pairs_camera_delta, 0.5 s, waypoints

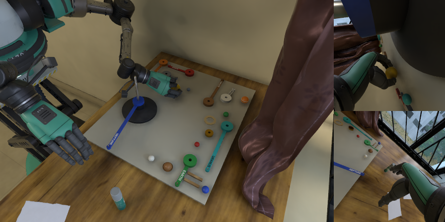R -248 84 560, 0 67 74, 86 37 -34, 96, tips 15 -12 123, 21 106 124, 4 106 125, -13 107 122, -28 104 102. L 29 -93 910, 61 -4 79, -66 -59 47, 35, tips 16 -20 124, 23 -70 125, 6 -70 125, -10 -40 59, -21 -40 54. Base. Camera 641, 0 -68 -74

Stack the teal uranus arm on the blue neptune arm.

L: position x=+2 y=-6 z=-12 rotation rx=-6.5 ry=-5.1 rz=+3.8 grip=-15 thumb thumb_x=+0 thumb_y=-12 thumb_z=-3 index index_x=+0 index_y=+4 index_z=-1 middle middle_x=+0 middle_y=+7 middle_z=-2 ring ring_x=-1 ring_y=-2 ring_z=-3 little little_x=+0 little_y=-1 little_z=-2 | base forward=+0 left=+0 turn_left=+0.0
